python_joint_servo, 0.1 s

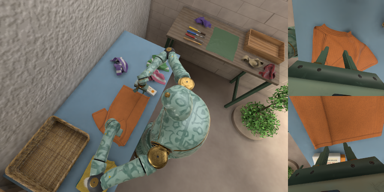R joints 94 56 -103 131 -133 95 -42, 371 -217 69, -1 0 -100, 100 -1 -1, 46. L joints 92 51 -95 129 111 -102 21, 382 191 95, -1 0 -100, 100 1 -1, 46. Torso joints 272. Base. Camera 222 329 1148, 9 -43 -90, -90 -42 12
right.servo_j([1.632, 0.975, -1.791, 2.279, -2.316, 1.651, -0.727])
right.gripper.move(0.046)
left.servo_j([1.609, 0.892, -1.662, 2.258, 1.932, -1.776, 0.367])
left.gripper.move(0.046)
torso.move(0.272)
base.move(0.000, 0.000, 0.000)

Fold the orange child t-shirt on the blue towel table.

right.servo_j([1.656, 0.940, -1.770, 2.171, -2.262, 1.653, -0.809])
left.servo_j([1.647, 0.815, -1.638, 2.124, 2.001, -1.797, 0.315])
